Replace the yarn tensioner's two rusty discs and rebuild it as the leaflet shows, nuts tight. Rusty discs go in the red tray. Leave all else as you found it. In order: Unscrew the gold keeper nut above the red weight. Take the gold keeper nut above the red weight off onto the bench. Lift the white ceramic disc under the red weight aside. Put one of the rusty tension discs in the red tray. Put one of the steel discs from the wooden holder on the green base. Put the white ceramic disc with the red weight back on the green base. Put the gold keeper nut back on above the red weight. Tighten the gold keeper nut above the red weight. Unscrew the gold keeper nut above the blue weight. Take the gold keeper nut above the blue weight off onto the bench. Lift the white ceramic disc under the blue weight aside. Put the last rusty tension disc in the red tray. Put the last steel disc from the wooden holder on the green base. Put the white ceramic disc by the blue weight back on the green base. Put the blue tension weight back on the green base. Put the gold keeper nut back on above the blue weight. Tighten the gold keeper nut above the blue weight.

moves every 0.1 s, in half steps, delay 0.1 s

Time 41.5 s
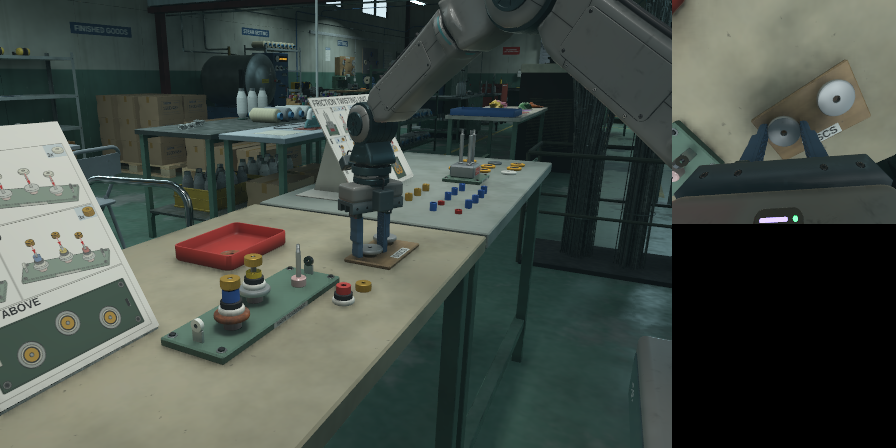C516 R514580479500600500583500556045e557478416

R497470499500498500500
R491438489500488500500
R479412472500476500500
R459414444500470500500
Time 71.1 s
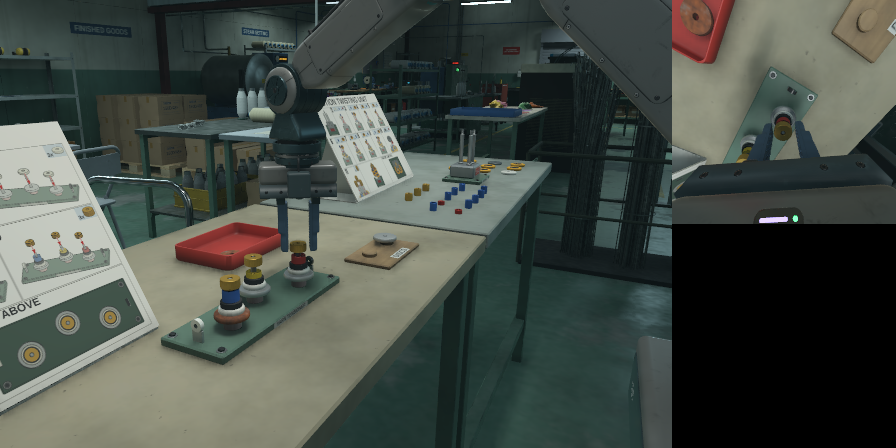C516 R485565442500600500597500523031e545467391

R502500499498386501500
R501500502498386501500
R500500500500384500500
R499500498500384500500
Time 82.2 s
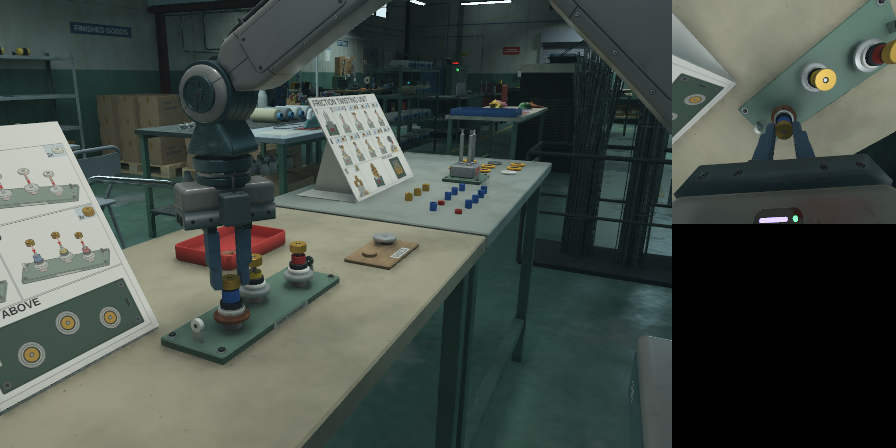C516 R465565406500600501581500558024e538466377

R502498499498384501500
R502498499497384499500
R502498499497386499500
R502498499498386501500
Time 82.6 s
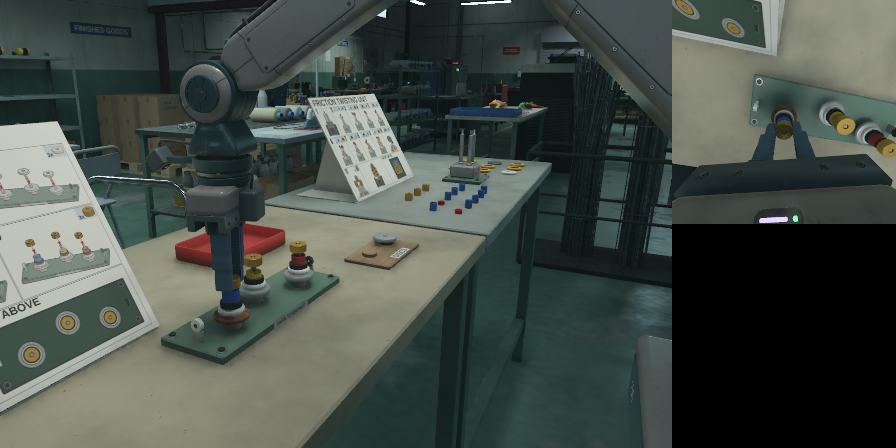C516 R465565406500600500509500600024e540466383

R502498499498384501500
R502498499498384501500
R502498499498384501500
R502498499498384501500
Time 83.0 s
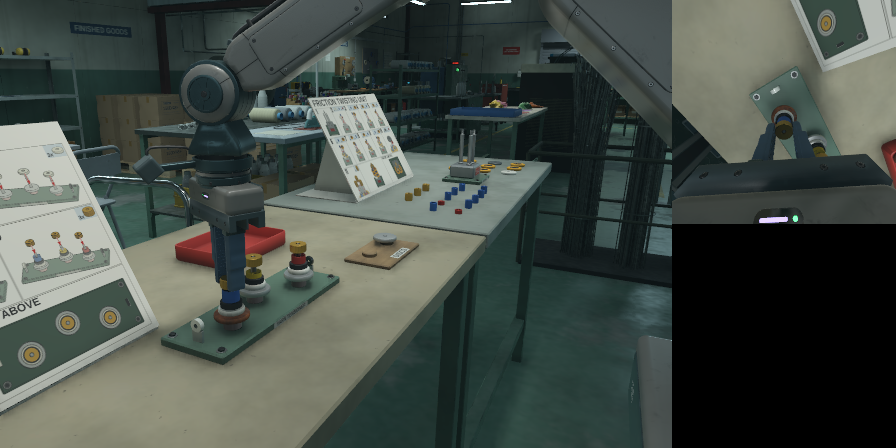C516 R465565406500600501431499573024e543468389

R502498499498386501500
R501498497498386501500
R501498497498384501500
R501498497498384501500
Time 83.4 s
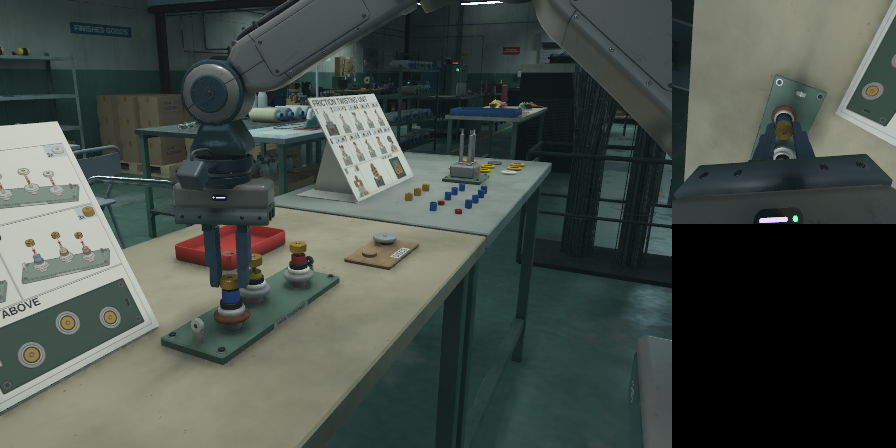C516 R466565406500600500400500496024e545470396

R502498499498384501500
R502498499498384501500e511522539
R501498497498390501500
R499498498498422501500
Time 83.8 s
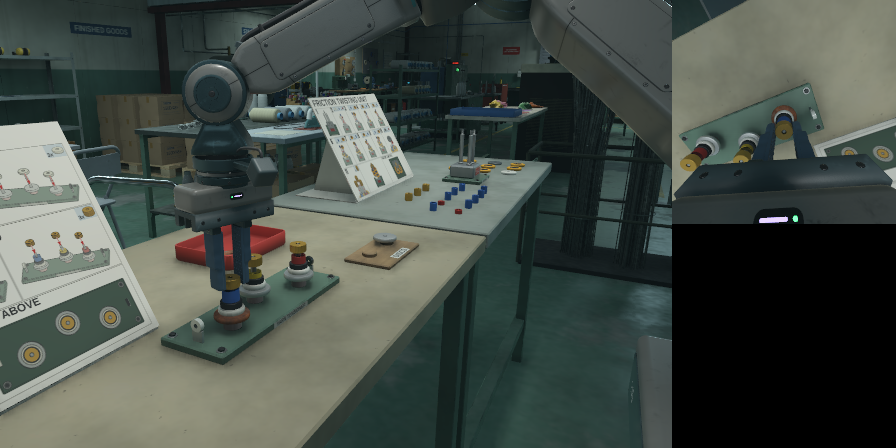C516 R466565406500600501438500422024e547474403

R499498498498456501510
R499498498498482501507
R502498499498494501500
hold
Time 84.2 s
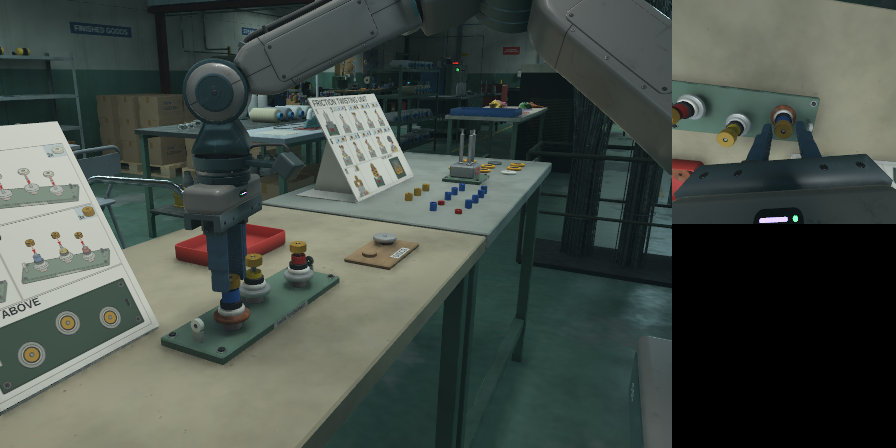C516 R465565406500600500473500404030e548476407

R500500500
hold
hold
hold
R500500500500548500500
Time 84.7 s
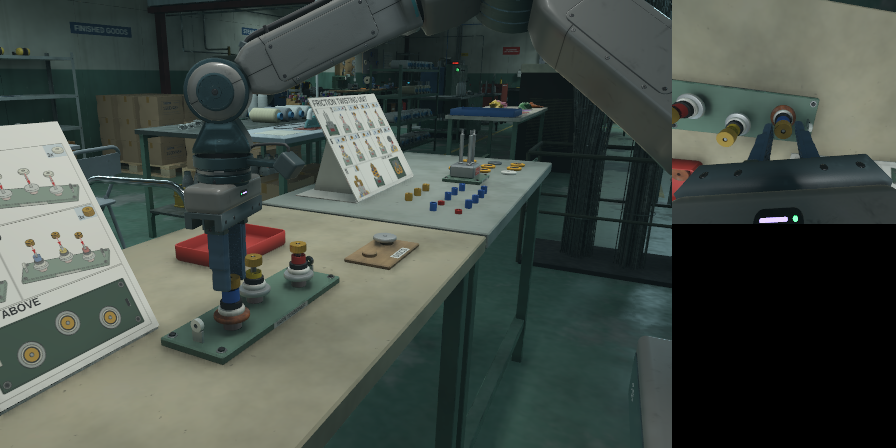C516 R465565406500600500473500404031e548476407

R500500500501596497500
R500500500501614497500
R500500500500614500500
R501500502500616500500
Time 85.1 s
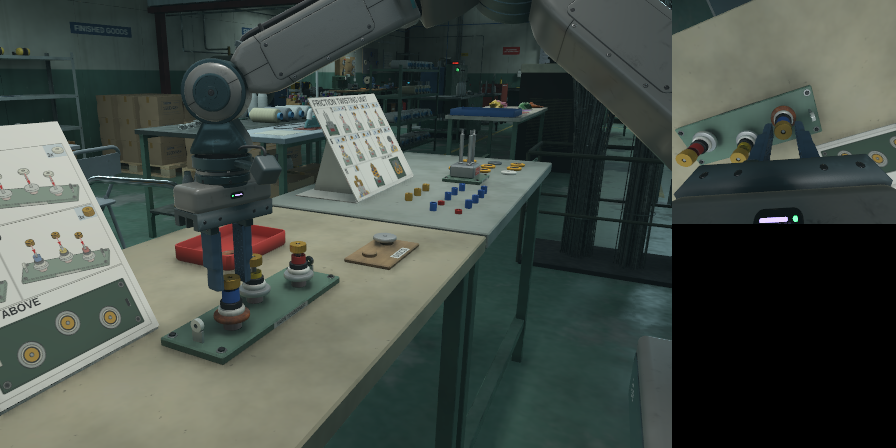C516 R465565406500600500427500432031e547473402

R500498500502616499500
R500498500502614499500
R500500500502614499500
R501500502499616498500
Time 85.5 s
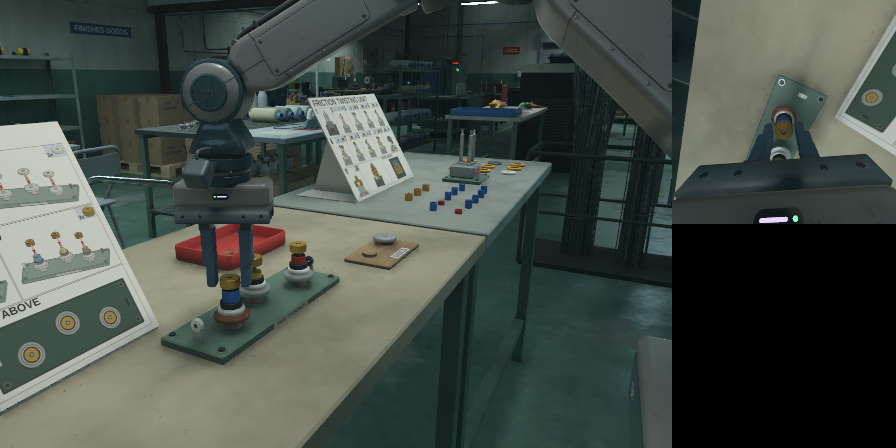C516 R465565406500600500401500510031e545469395

R500500500499616498500
R500500500502616499500
R500500500502614499500
R500500500500614500500e492494477
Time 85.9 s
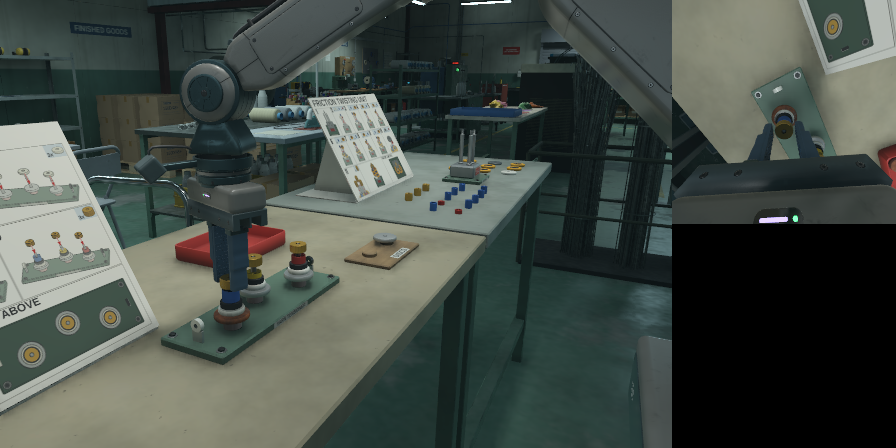C516 R466565406500600500443500582031e542467388

R500500500500616500500
R502500499499616498500
R501500497499614498500
R500500500502614499500
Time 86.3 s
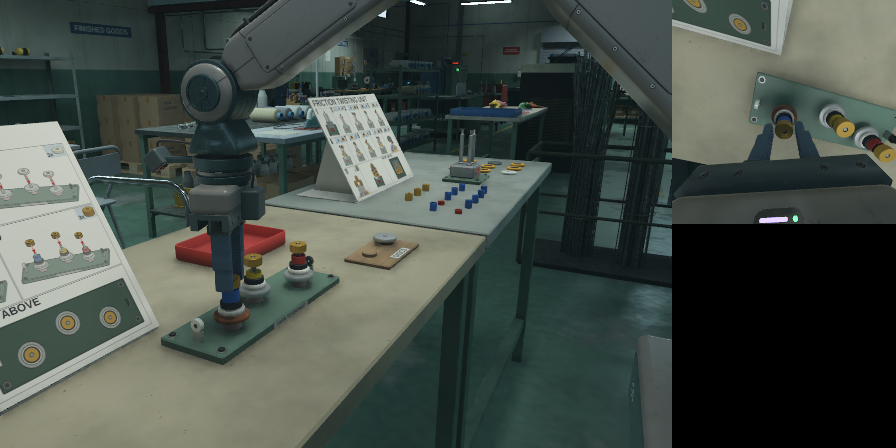C516 R466565406500600500524500597031e540466382

R501500502502616499500
R500500500500616500500
R500500500500616500500
R500498500500614500500
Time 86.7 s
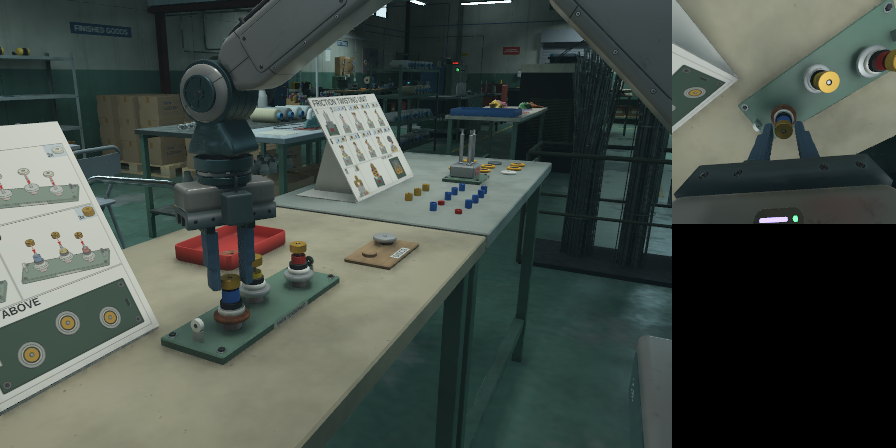C516 R466565406500600500589500546031e538466376

R500500500501614497500
R501500502501616497500
R500500500500616500500
R500500500500614500500
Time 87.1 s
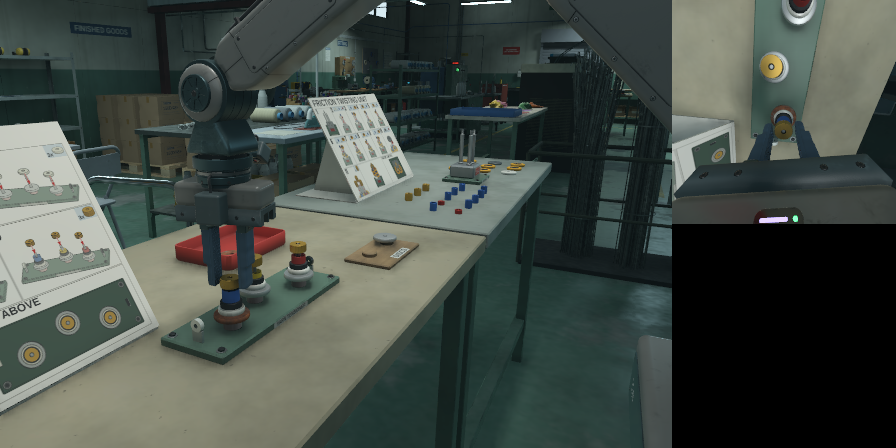C516 R466565406500600500593500463031e535467369

R500500500502614499500
R500500500502616499500
R500500500500616500500
R501500502500616500500
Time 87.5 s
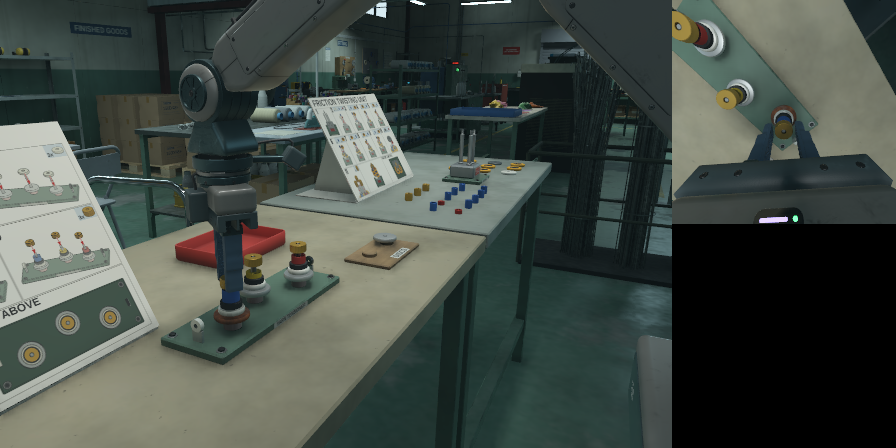C516 R466565405500600500533500406031e532468362

R501500502502608499500
R500500500502578499500
R500500500500544500469
R501500502500520500500
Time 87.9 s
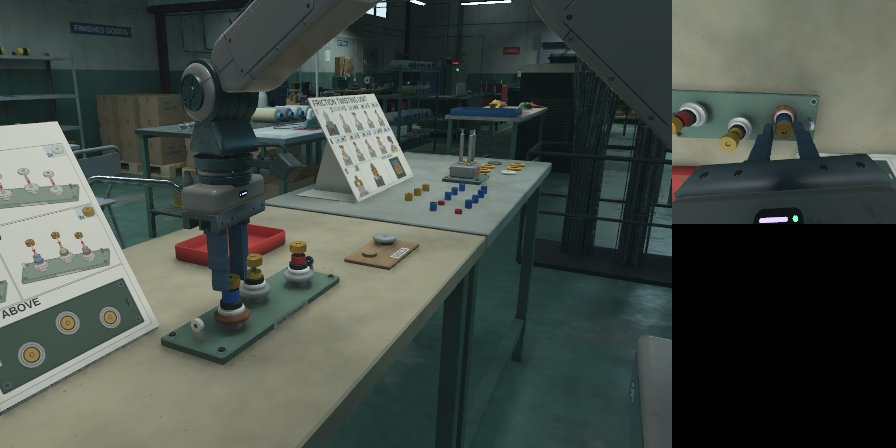C516 R466565405500600500461500408031e529470357

R500500500
hold
hold
hold
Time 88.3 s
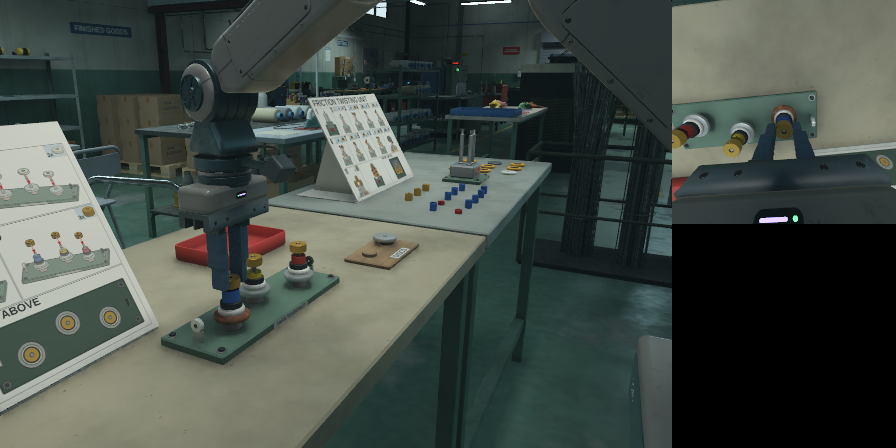C516 R465565406500600500453500412023e529471356

R500500500500452500500
R500500500500404500500
R500500500500386500500
R500500500498386501500
